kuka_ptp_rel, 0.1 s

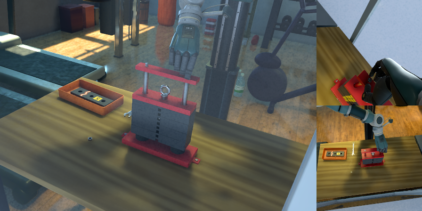R joints 103 26 -126 120 -139 55 -82, 478 14 1076, -1 -1 -100, 95 31 -1, 12, tips 18 28 106, 17 66 108, 7 44 74, -10 40 66, -22 39 60. Torso joints 885. Base. Camera 1184 241 1395, -80 -35 -49, -44 90 7

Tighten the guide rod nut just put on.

PTP_REL {A1 1.55, A2 0.21, A3 -1.97, A4 -1.08, A5 1.63, A6 -6.54, A7 -6.59}
GRIP(12.4)
